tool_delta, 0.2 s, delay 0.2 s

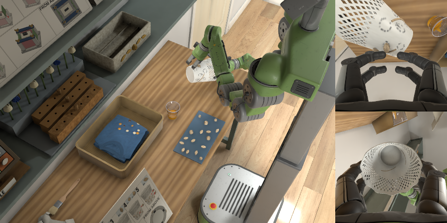R 273 1445 1433, -89 -14 -43, 46 -32 -83, 112, tips 19 -65 147, 18 63 147, -18 64 147, -18 -63 147. L 181 1369 1407, -26 94 21, -60 2 -80, 21, tips 18 19 131, 18 -18 130, -18 -17 130, -18 17 130. Base. Camera 1606, 2 78 62, 100 -3 0

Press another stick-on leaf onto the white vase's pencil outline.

R500500500500500500485t499528503i501456501m501460501r501537501 L503502506500500500499t500499500i500500500m500500500r500501501 B500500500
